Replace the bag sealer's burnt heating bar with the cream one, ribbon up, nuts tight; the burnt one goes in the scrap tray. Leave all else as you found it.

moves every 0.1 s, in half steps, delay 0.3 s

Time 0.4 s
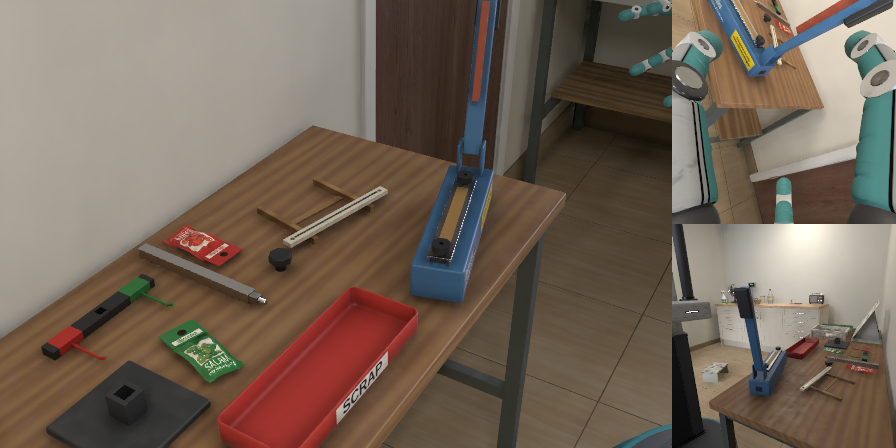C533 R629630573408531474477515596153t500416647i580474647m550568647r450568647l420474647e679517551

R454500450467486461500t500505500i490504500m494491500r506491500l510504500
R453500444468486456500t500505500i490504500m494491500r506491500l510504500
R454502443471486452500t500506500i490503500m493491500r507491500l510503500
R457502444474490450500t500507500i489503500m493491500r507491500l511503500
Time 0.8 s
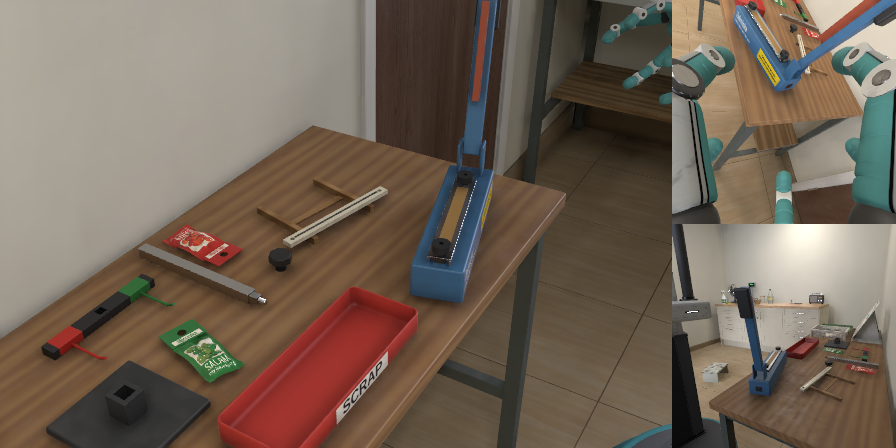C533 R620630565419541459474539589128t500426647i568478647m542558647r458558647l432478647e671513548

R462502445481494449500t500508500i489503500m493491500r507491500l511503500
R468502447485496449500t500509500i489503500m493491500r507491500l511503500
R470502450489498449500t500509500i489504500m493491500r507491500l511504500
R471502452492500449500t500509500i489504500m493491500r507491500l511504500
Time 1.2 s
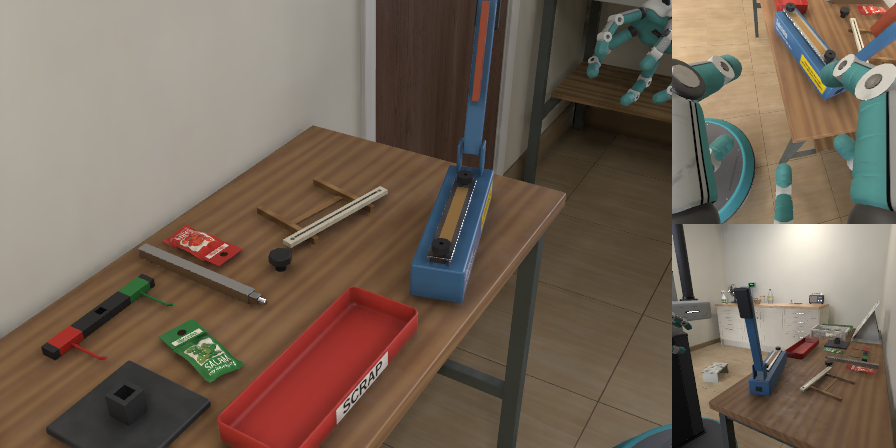C533 R611631552441556442487564576106t500434647i556482647m534547647r466547647l444482647e659508541

R472502454498504451500t500509500i489504500m493490500r507490500l511504500
R473502456503506452500t500510500i489504500m493490500r507490500l511504500
R476502456507508455500t500510500i494502500m497495500r503495500l506502500
R475502459510510457500t500511500i494502500m497495500r503495500l506502500
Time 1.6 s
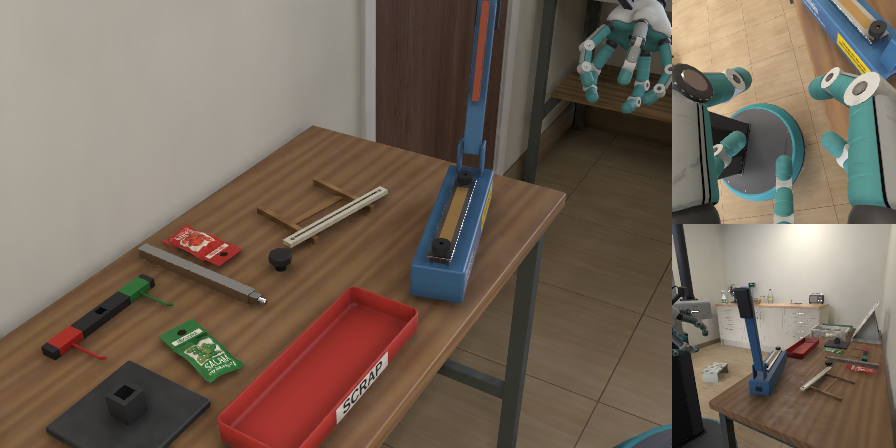C533 R605633541466570437512570571081t500445647i543486647m526537647r474537647l457486647e650504532

R474502462515512462500t500511500i495501500m497497500r503497500l505501500
R474502462519514464500t500506500
R472500463521514468500t500506499
R470500462522516469500i496501498m497496498r503496498l504501498
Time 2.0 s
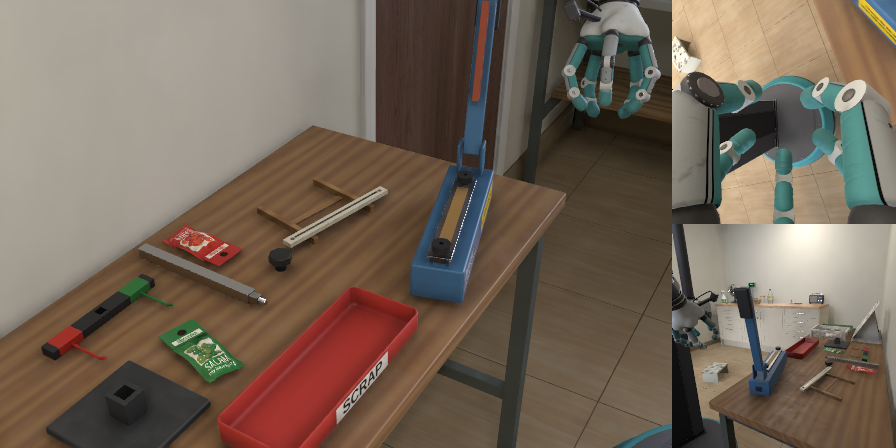C533 R600634533486580442536559573062t500456647i535489647m522530647r478530647l465489647e644501522

R469500460523518476500t500508497i489504495m494490495r506490495l511504495
R469500460525518479500t500502500i501500500m501500500r499500500l499500500
R468500459525520484500
R464498456525522488500
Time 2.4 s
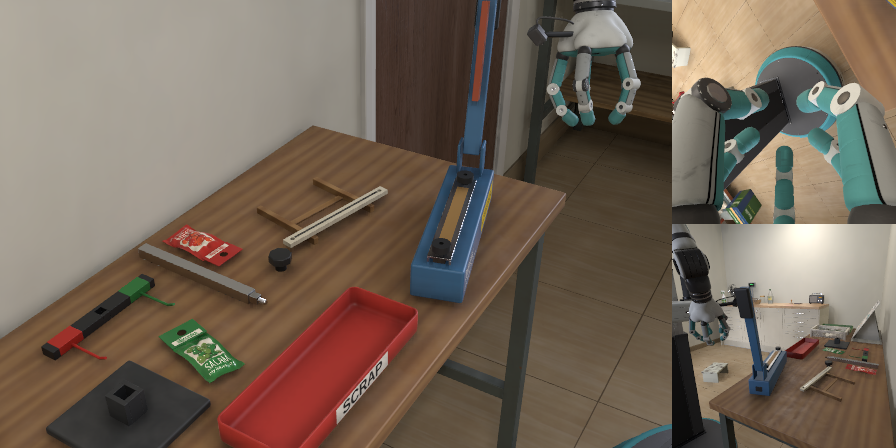C533 R592635525504591458558532575049t500465646i530490646m518526646r482526646l470490646e640499513

R462498453526522492500
R461496451526522497500
R461496446523522501500
R460494442523522503500
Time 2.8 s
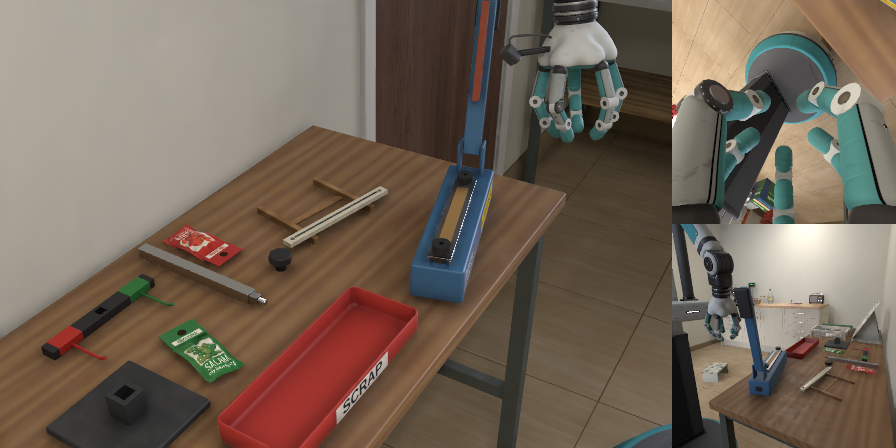C533 R585635516511596475572510569049t500467646i531490647m519526647r481526647l469490647e638498505

R462494441519520505500
R468494442516518507500
R474494450512516509500
R479494459508514509500
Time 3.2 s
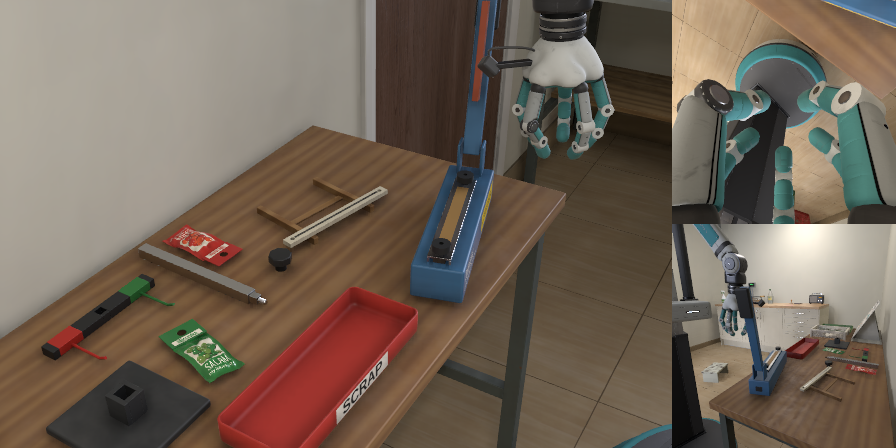C533 R575635504508599491582498557050t500467646i531490647m519526647r480526647l469490647e637497497

R487496468504510507500
R491496480503506505500
R497496490
R501498497
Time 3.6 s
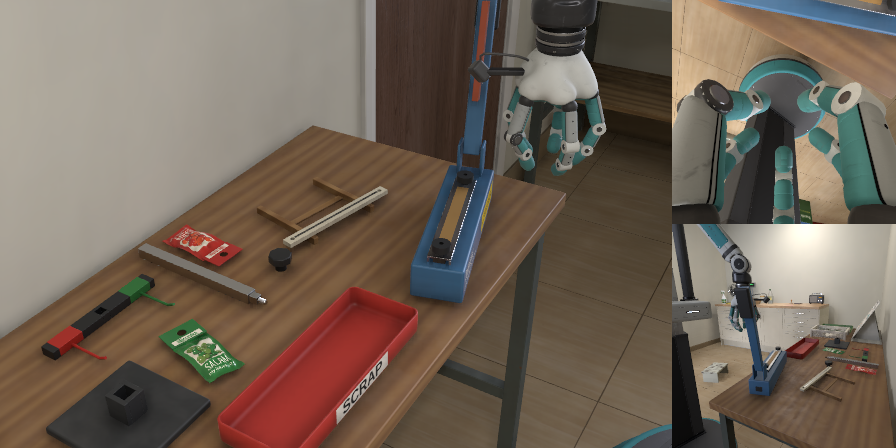C533 R569634494502600499588499548050t500467646i531490647m519526647r480526647l469490647e638497492

hold
hold
hold
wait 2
R505498502
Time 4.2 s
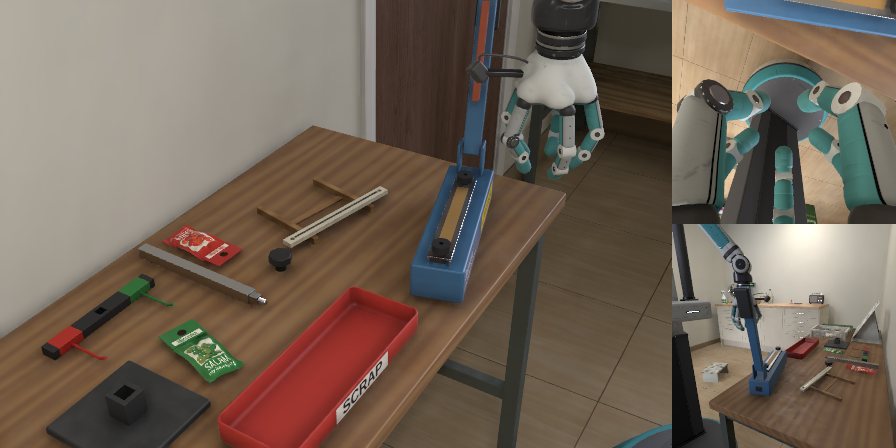C533 R568634492500600500589500546050t500467646i531490647m519526647r480526647l469490647e638497491

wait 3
B504502500
B515507500
B528514500
B537519500
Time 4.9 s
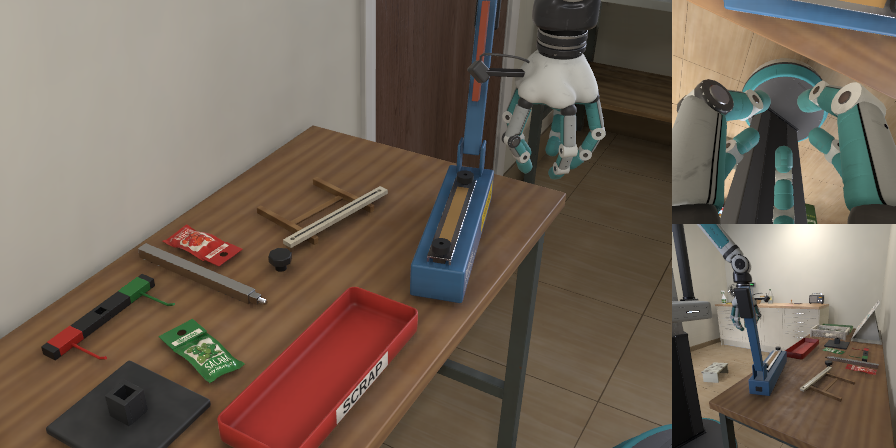C533 R568634492500600500589500546050t500467646i531490647m519526647r480526647l469490647e638496491

B539520500
R501498502 B533516500
B521510500
B508504500
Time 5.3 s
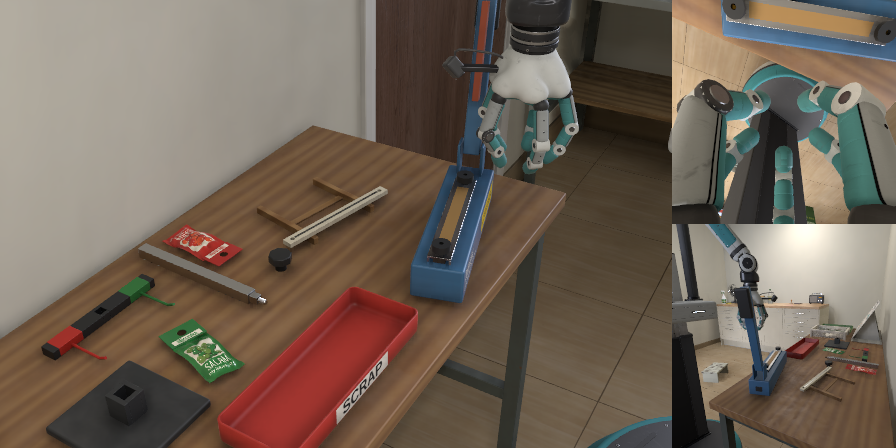C533 R558634497500600500589500546050t500467646i531490647m519526647r480526647l469490647e627497495

hold
hold
hold
hold
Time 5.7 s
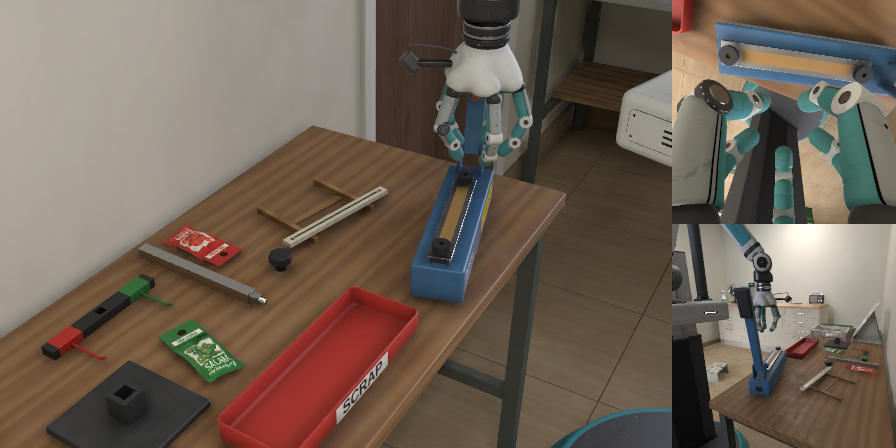C533 R547634502500600500589500546050t500467646i531490647m519526647r480526647l469490647e618496500

hold
hold
hold
R495506491t500502500i498501500m498498500r502498500l502501500
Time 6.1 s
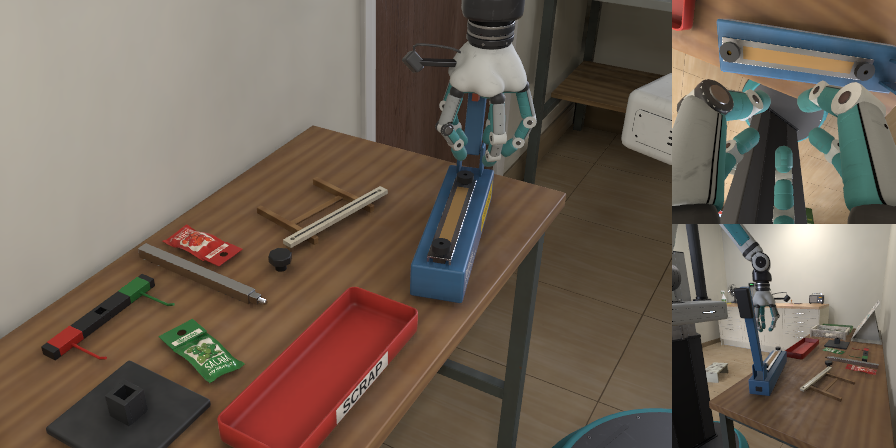C533 R548634501500600500589500546050t500467646i531490647m519526647r480526647l469490647e618496500

R486518480t500504500i495502500m497496500r503496500l505502500
R480530468t500504500m497496500r503496500
R472538458500502500500t500504500i495501500m497496500r503496500l505501500
R465548451t500503499i495501498m497496498r503496498l505501498
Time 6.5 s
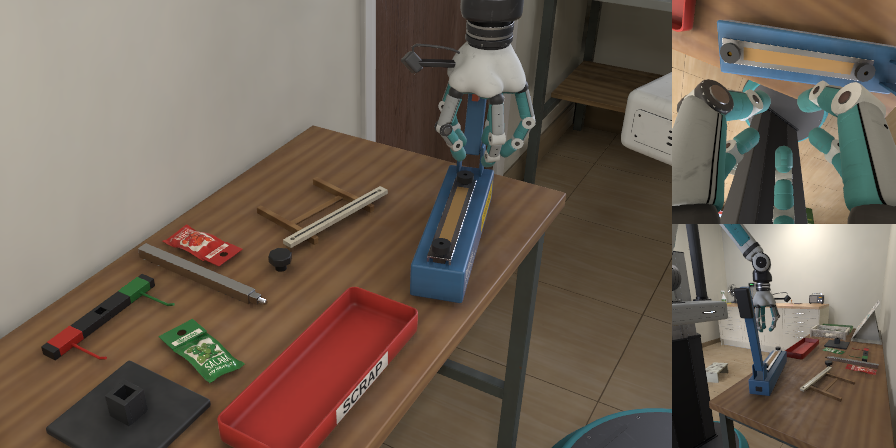C533 R547634501500600500589500546049t500467646i531490647m519526647r481526647l469490647e617497500

R461554446t500513494i481506490m488484490r512484490l519506490
R463552454499502503500t500502500i499500500m499500500r501500500l501500500
R471546468t500505498i493503497m495494497r505494497l507503497
R481536483t500494504i509497505m506507505r494507505l491497505
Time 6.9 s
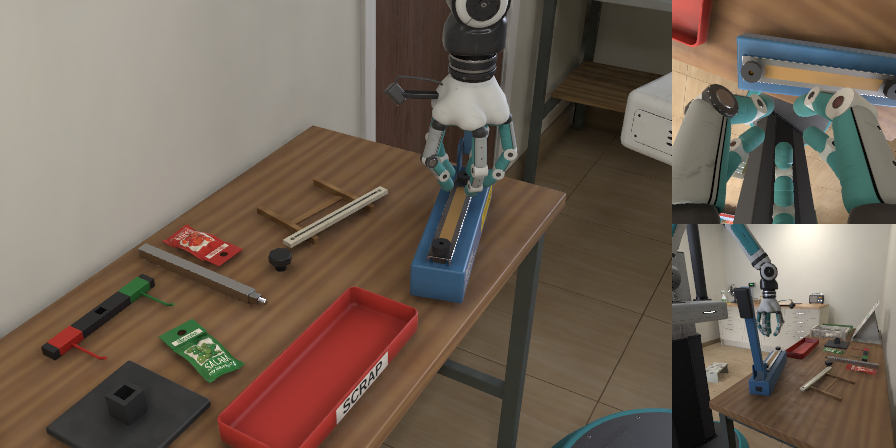C533 R542641493501600501589499545039t500472646i526492647m516522647r484522647l474492647e605502496

R490524494498500501500t500497502m504505503r496505503
R497512499
Rl497499501
hold
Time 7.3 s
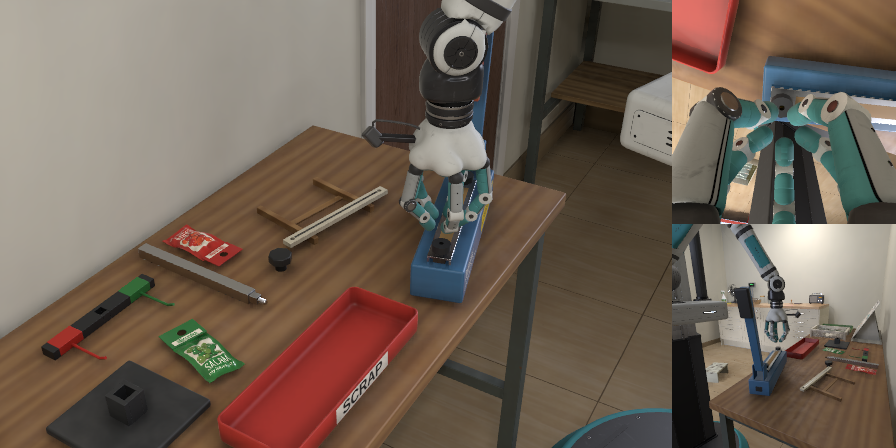C533 R534653484500600501590500545024t500478644i518494643m511515643r489515643l482494643e594509492

hold
R503506501
R504516500
R504522500
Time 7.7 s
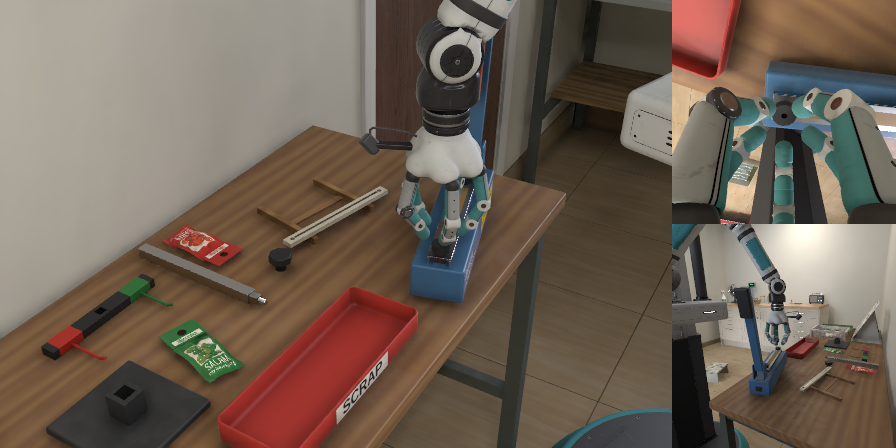C533 R533655484500600500590500545035t500474646i525492647m515521646r485521646l475492646e593510492

R504522500t500501500i498501500m499499500r501499500l501501500
R504520500t500505500i495502500m497496500r503496500l504502500
R504518500
R503510501t500505500i495502500m497496500r503496500l505501500
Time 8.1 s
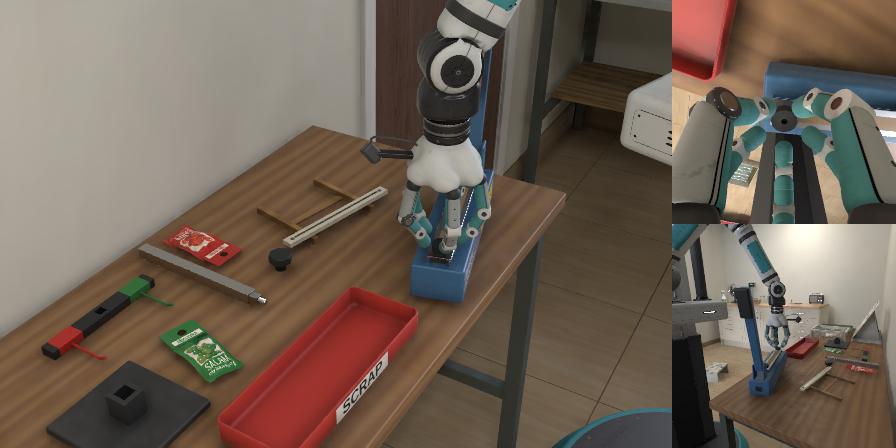C533 R533659484500600500590500545035t500474646i525492647m515521647r485521647l475492646e591512492

R503502501500492500500t500501500i499500500m499499500r501499500l501500500
R503498501500456500500t500504498i494502497m497495497r503495497l506501497
R503498501500418500500t500507497i490503495m494492495r506492495l509503495
R503498501500400500500t500507497i490503495m494491495r506491495l510503495
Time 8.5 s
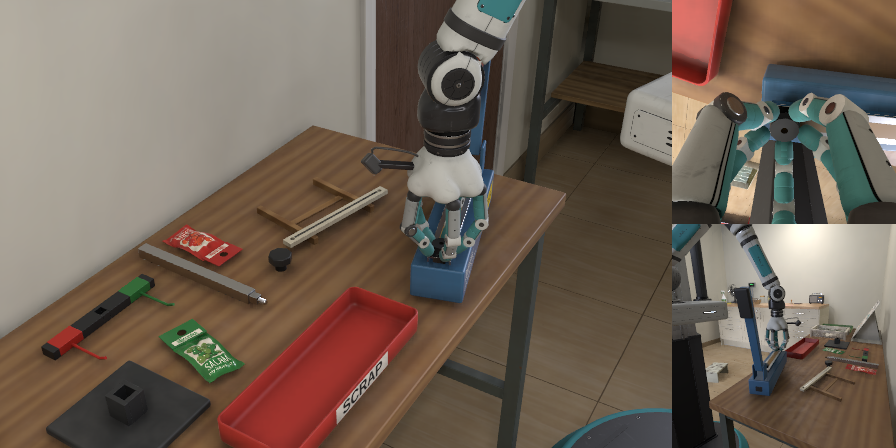C533 R534662484500600500589500545026t500480647i520494647m512517647r488517647l480494647e589514491

R503498501500396500500t500507496i489503494m495490494r506492495l509504495
R503496501500396500500m495490495
R503496501500396500500i490502495
R503498501500396500500m496491495r506493496
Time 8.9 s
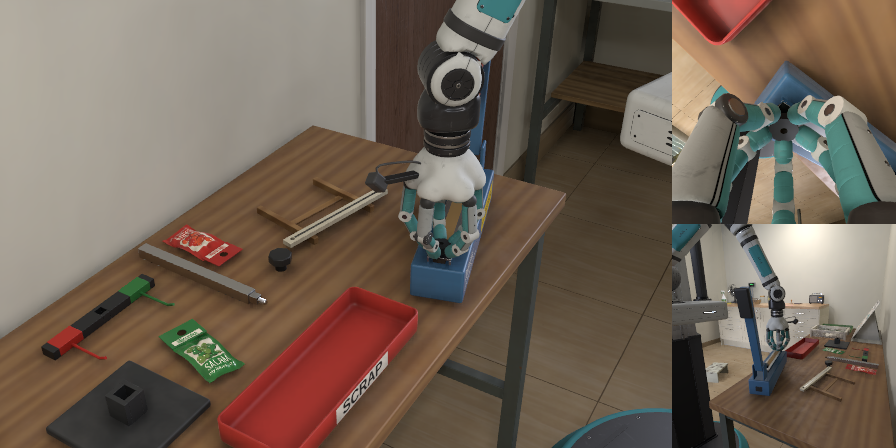C533 R534663484500600500547500588022t500481646i518495646m510516646r489514645l482494645e588514491

R502496499500396500500
R502496499500396500500
R503498501500396500500
R503496501500396500500
